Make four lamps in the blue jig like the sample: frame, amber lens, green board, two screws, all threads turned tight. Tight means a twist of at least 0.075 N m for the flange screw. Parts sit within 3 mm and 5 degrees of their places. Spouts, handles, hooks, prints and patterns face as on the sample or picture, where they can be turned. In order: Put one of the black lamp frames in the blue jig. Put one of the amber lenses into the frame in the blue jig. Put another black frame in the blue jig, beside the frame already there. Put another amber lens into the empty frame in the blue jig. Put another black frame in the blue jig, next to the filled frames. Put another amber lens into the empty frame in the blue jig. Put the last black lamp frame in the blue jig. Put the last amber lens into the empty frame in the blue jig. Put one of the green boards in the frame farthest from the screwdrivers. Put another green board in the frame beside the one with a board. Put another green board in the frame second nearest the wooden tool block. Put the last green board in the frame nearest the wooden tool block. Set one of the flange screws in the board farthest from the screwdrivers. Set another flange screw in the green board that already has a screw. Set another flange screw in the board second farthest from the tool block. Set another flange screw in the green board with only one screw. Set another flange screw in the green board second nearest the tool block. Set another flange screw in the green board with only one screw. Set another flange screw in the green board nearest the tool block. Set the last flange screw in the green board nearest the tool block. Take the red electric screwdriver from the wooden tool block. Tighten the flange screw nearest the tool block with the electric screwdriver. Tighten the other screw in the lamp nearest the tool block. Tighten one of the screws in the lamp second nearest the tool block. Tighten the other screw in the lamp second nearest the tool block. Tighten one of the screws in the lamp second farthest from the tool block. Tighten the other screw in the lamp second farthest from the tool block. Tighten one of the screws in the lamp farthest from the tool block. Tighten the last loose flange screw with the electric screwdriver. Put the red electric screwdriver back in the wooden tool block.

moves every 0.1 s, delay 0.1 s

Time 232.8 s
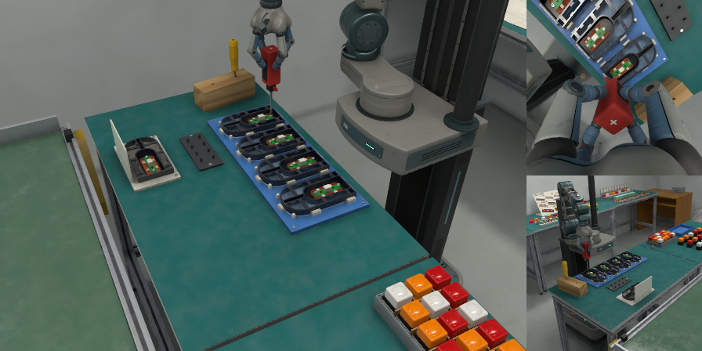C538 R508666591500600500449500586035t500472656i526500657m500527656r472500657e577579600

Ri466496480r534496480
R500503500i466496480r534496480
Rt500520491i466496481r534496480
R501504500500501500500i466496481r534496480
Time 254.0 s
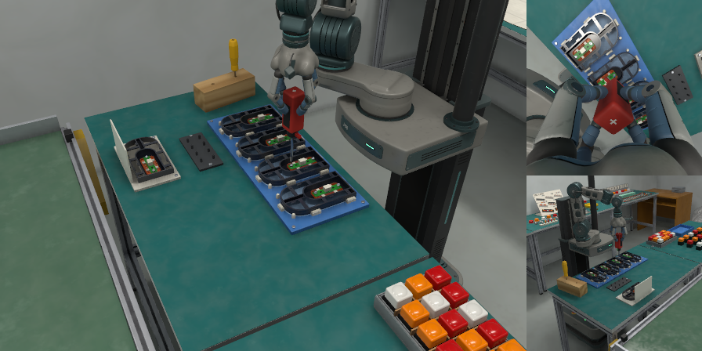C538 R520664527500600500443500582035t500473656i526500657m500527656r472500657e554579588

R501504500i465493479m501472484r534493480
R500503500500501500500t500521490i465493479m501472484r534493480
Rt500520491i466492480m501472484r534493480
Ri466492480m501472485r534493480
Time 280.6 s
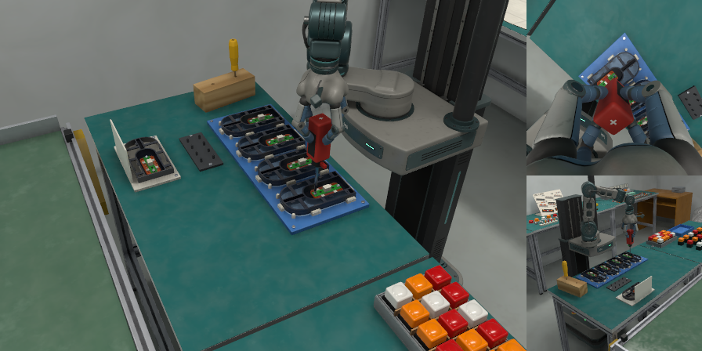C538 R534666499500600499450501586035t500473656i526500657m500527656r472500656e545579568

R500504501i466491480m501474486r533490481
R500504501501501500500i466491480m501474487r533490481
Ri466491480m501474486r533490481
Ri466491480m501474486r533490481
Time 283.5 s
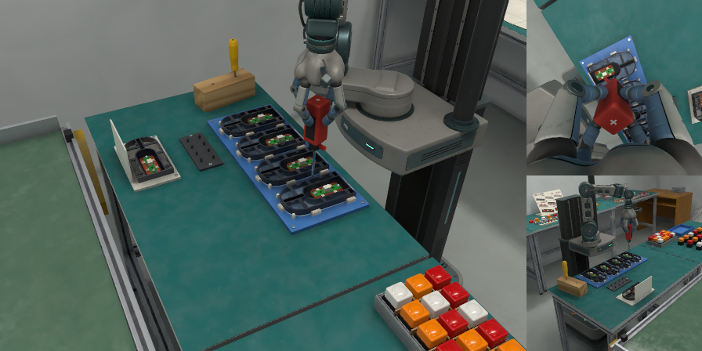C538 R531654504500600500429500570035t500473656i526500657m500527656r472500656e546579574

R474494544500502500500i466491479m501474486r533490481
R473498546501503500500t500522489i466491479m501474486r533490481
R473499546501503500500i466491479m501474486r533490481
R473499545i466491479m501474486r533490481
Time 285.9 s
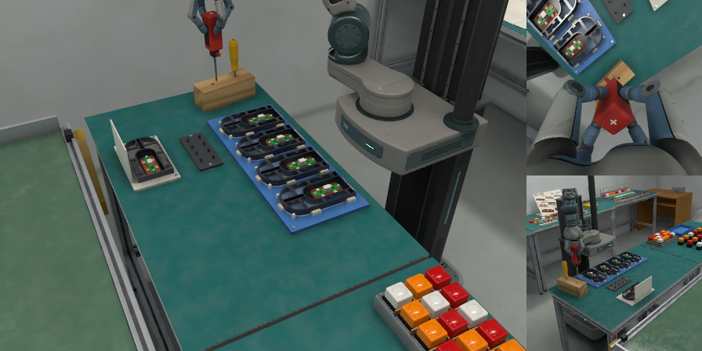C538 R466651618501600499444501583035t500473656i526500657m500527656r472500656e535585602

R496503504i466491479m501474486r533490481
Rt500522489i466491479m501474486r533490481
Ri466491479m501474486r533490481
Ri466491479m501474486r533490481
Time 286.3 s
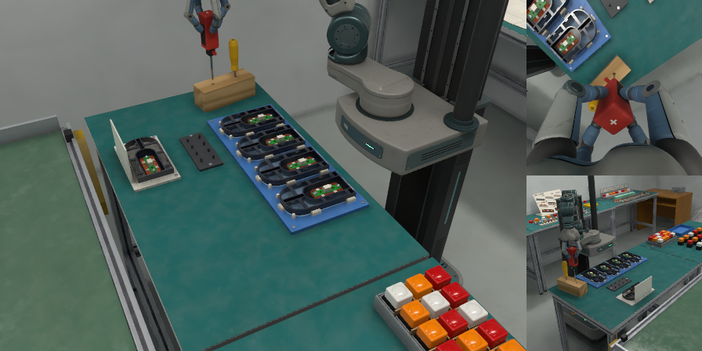C538 R463652622500600500445500584035t500473656i526500657m500527656r472500656e533586603

Rt500521490i466491480m501474486r533490481
Ri466491480m501474486r533490481
Ri466491479m501474486r533490481
Rt500522489i466491479m501474486r533490481
Ri466491479m501474486r533490481
Rt500521490i466491480m501474486r533490481
Ri466491480m501474486r533490481
R501499499i466491479m501474486r533490481
R501501498500499500500t500522489i466491479m501474486r533490481
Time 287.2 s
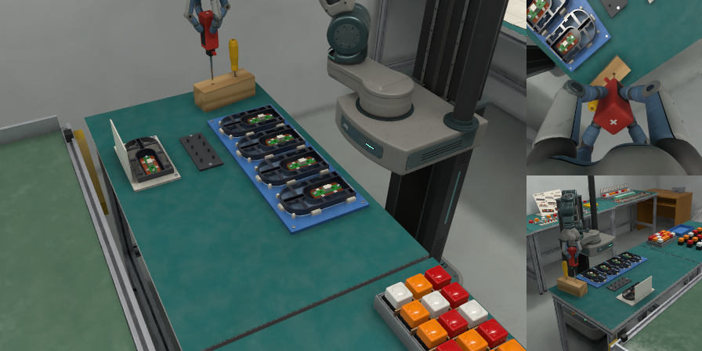C538 R463652622500600500445500584035t500473656i526500657m500527656r472500656e533586603

R501504498500498500500i466491479m501474486r533490481
R501510499t500521490i466491480m501474486r533490481
R500515500i466491480m501474486r533490481
R500519500i466491479m501474486r533490481
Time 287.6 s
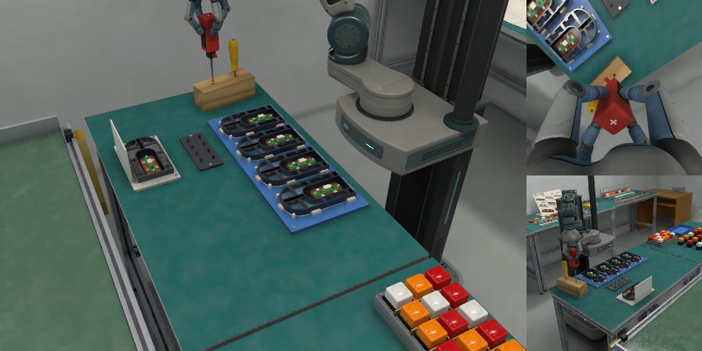C538 R463655621500600500444500583035t500473656i526500657m500527656r472500656e533586603

R500521499t500522489i466491479m501474486r533490481
R501527499i466500480m500467481
R500523500
R501517500
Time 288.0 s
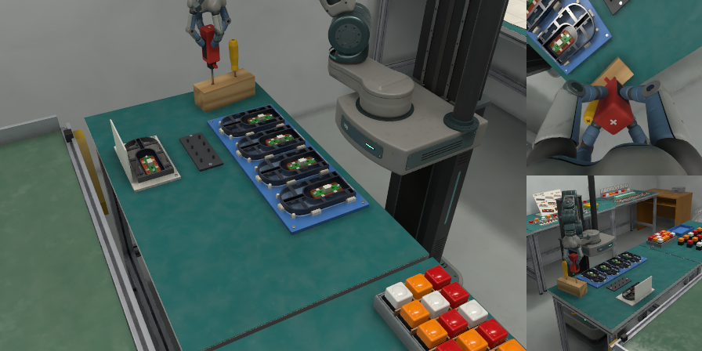C538 R463664621500600500444500583035t500473656i526500657m500527656r472500656e532587603

R501512500
R500507500
R500503500
hold
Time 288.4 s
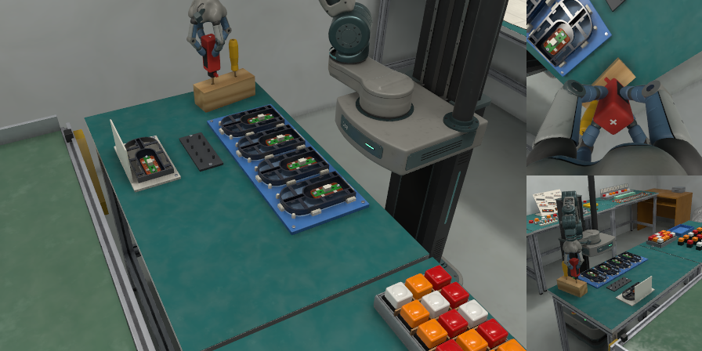C538 R463670621500600500444500583035t500473656i526500657m500527656r472500656e532588604

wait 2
R501499500t500512495i480500491m500481492r520500492
Rt500501499i498500499m500498499r502500499
Rt500498500i502500500m500502500r498500500
Rt500496500i504500500m500504500r496500500
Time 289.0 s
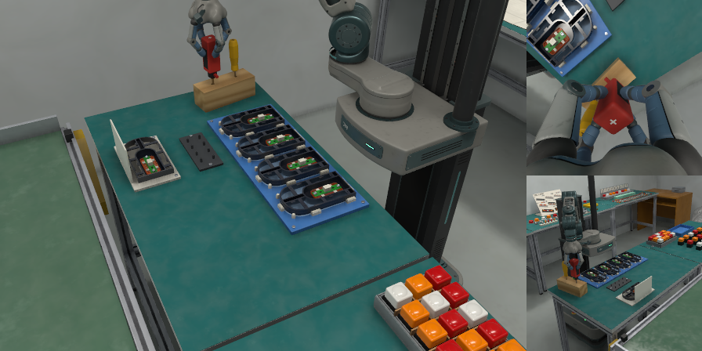C538 R464671621500600500444500583037t500472656i527500657m500528657r471500657e532588604

Rt500491500i511500500m500509500r491500500
Rt500490500i512500500m500510500r490500500
Rt500493501i508500500m500507501r494500500
hold
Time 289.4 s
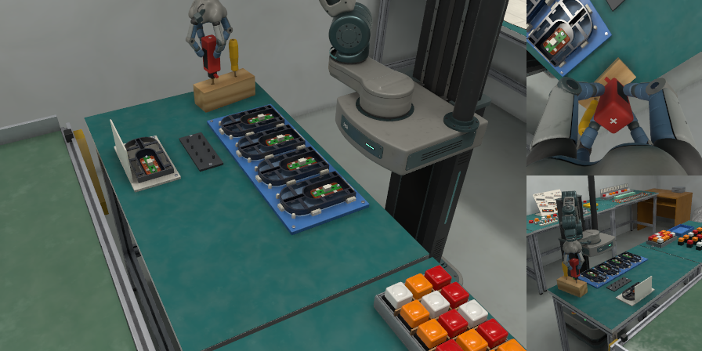C538 R464670621500600500444500583053t500463657i536500657m500536657r463500657e532588604

hold
Rm500501500
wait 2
R500499500
R500497500
R500491500
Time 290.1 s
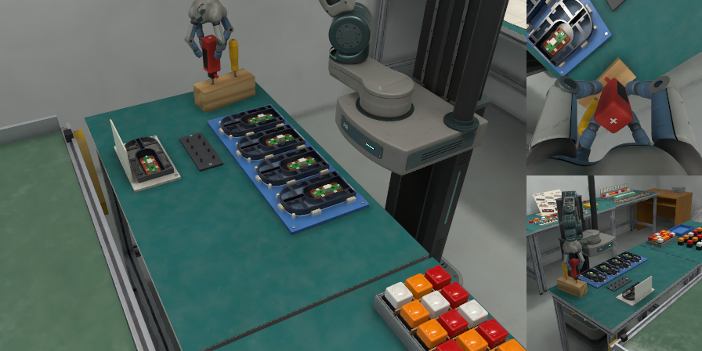C538 R464670621500600500444500583060t500460657i539500657m500540657r461500657e532588604

R500482500
R500473500t500490500i510500500m500510500r490500500
R500468499
R500467499
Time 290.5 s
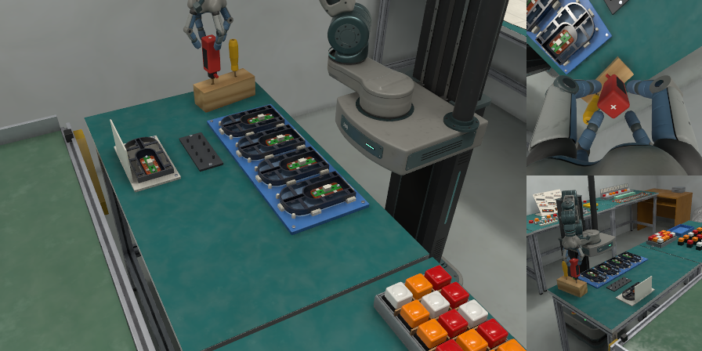C538 R464661621500600500444500583069t500455658i543500658m500544658r457500657e533587603

R500467500r496500500e501500500
R500468500
R500471500
R499476499
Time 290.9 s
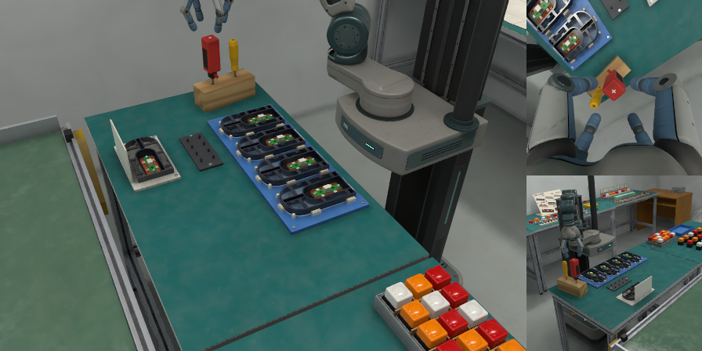C538 R464647621500600500444500583080t500450658i549500657m500549657r451500657e534586602

R499486499
R500494501
R501498501
hold
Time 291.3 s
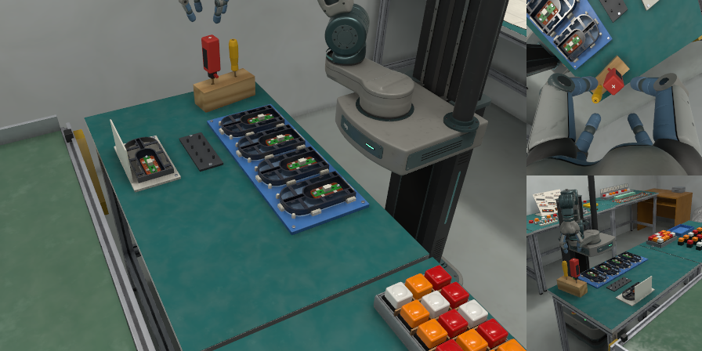C538 R463642621500600500444500583080t500450658i549500657m500549657r451500657e532586602

R500500499
hold
hold
hold
hold
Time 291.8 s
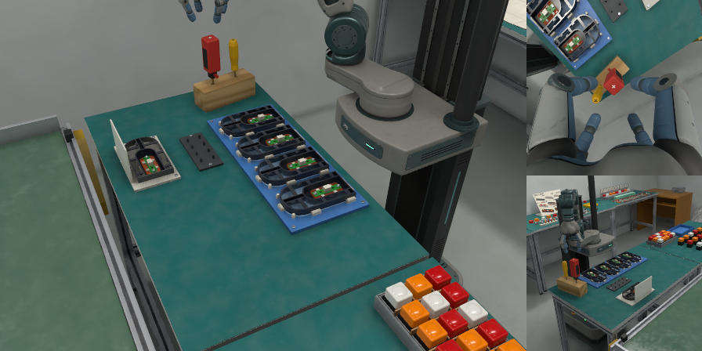C538 R464642621500600500444500583080t500450658i549500657m500549657r451500657e532586601

hold
hold
hold
hold
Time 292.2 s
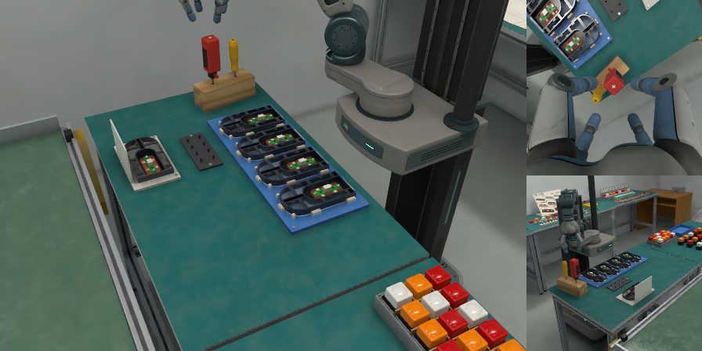C538 R464642621500600500444500583080t500450658i549500657m500549657r451500657e532586601

hold
hold
hold
hold
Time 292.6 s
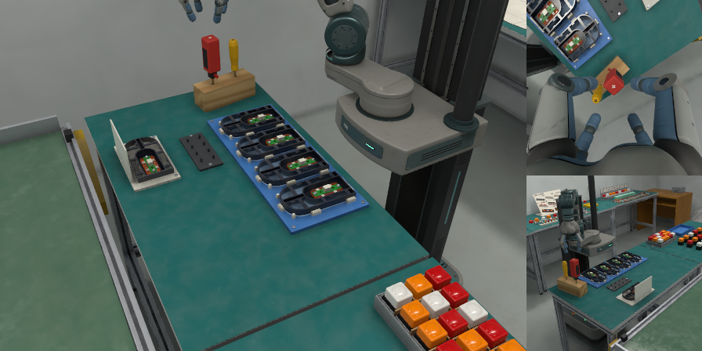C538 R464642621500600500444500583080t500450658i549500657m500549657r451500657e532586601

done
